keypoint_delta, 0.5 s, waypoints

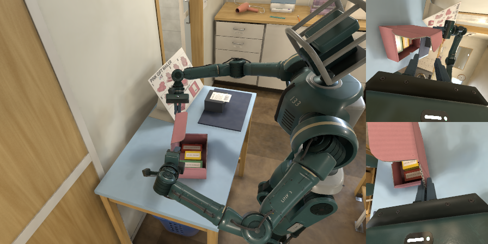R -79 858 1036, -5 81 -59, -100 1 9, 2. L -71 776 710, 15 37 92, 14 -93 35, 40. Base. Camera 1019, -4 65 76, 100 6 0

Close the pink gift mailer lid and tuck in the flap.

R500499499496502502505502501 L475479527554589449474542462 B500500500
